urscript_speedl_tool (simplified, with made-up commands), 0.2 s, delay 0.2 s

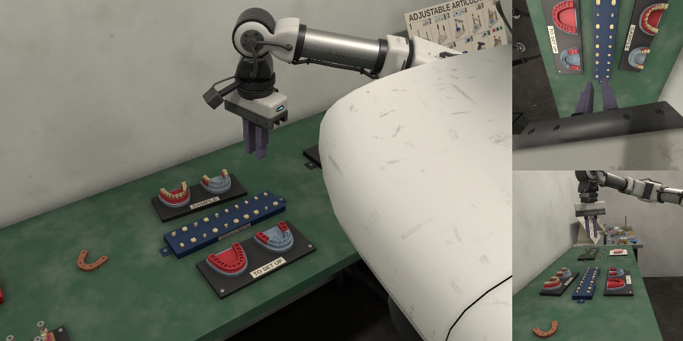R -6 516 763, 0 100 0, -74 0 67, 16. Base. Camera 689, -1 60 80, 100 1 0

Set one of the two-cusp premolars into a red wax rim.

speedl(in_tool([-0.049, 0.029, 0.012, 0.03, -0.01, 0.54]), a=5)
rq_move(219)
set_base([0.000, 0.000, 0.00])
